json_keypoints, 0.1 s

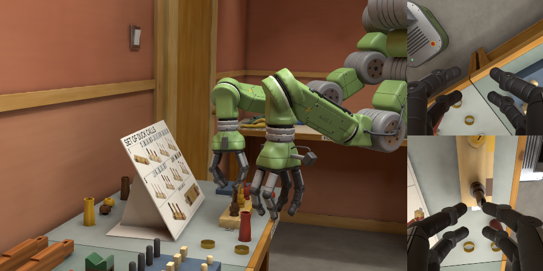R 493 112 946, -8 7 -99, -100 0 8, 19, tips 19 -17 147, 18 17 147, -18 17 147, -18 -17 147. L 320 440 982, 0 0 -100, 57 82 0, 36, tips 18 26 146, 18 -26 147, -18 -26 147, -18 26 147. Base. Camera 205 1490 1301, 26 -95 -15, -96 -26 3
{"right": {"points": [502.5, 103.0, 1065.5, 511.8, 111.5, 944.6, 473.3, 111.7, 947.8], "thumb": [18.5, -17.4, 146.7], "index": [18.4, 17.2, 146.8], "middle": [-18.4, 17.1, 146.5], "ring": [-18.4, -17.0, 146.6]}, "left": {"points": [320.5, 440.5, 1102.3, 336.4, 463.2, 982.2, 304.3, 417.3, 982.4], "thumb": [18.5, 26.0, 146.3], "index": [18.4, -25.9, 146.9], "middle": [-18.4, -25.7, 146.8], "ring": [-18.4, 25.8, 146.8]}, "base": [0.0, 0.0, 0.000]}

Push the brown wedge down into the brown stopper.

{"right": {"points": [501.7, 101.7, 1065.7, 510.9, 110.2, 944.8, 472.5, 110.4, 948.0], "thumb": [18.5, -17.5, 146.7], "index": [18.4, 17.3, 146.7], "middle": [-18.4, 17.3, 146.6], "ring": [-18.4, -17.3, 146.7]}, "left": {"points": [320.5, 440.4, 1102.3, 336.5, 463.0, 982.2, 304.4, 417.3, 982.3], "thumb": [18.5, 25.9, 146.3], "middle": [-18.4, -25.3, 146.8], "ring": [-18.4, 26.1, 146.9]}}
